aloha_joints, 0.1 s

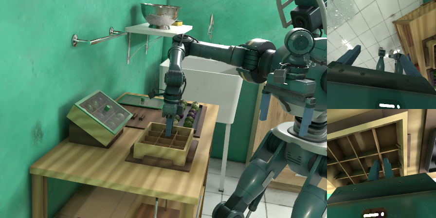R joints 99 59 -114 109 -91 73 -81, 426 -277 817, 0 0 -100, -76 -65 0, 14. L joints 111 44 -93 92 -74 101 -131, 476 223 1030, 0 0 -100, 0 -100 0, 110. Torso joints 315. Base. Camera 1286 724 1318, -61 -74 -30, -79 61 9
[1.940, 0.777, -1.620, 1.613, -1.297, 1.767, -2.284, 1.00, 1.734, 1.023, -1.989, 1.909, -1.581, 1.281, -1.415, 0.13, 0.315, 0.000, 0.000, 0.000]

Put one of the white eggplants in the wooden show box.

[1.940, 0.777, -1.620, 1.614, -1.297, 1.767, -2.284, 1.00, 1.774, 1.033, -1.962, 1.920, -1.544, 1.335, -1.422, 0.13, 0.315, 0.000, 0.000, 0.000]
